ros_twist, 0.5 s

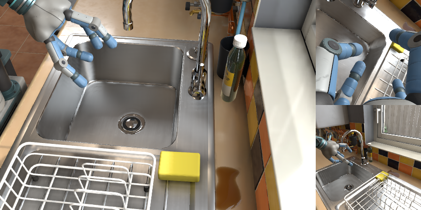R 12 482 218, -7 66 -74, 99 -7 -16, 93, tips 0 -27 158, 60 0 161, 0 85 157, -21 0 158. Camera 587 696 669, -68 -8 -73, -11 99 0

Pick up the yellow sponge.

twist: {linear: {x: 0.087, y: 0.187, z: -0.092}, angular: {x: -0.01, y: -0.20, z: -0.04}}
gripper: {position: 0.093}
thumb: {thumb_x: 0.000, thumb_y: 0.000, thumb_z: 0.000}
index: {index_x: -0.012, index_y: 0.000, index_z: -0.003}
middle: {middle_x: 0.000, middle_y: 0.000, middle_z: 0.000}
ring: {ring_x: 0.034, ring_y: 0.000, ring_z: -0.020}
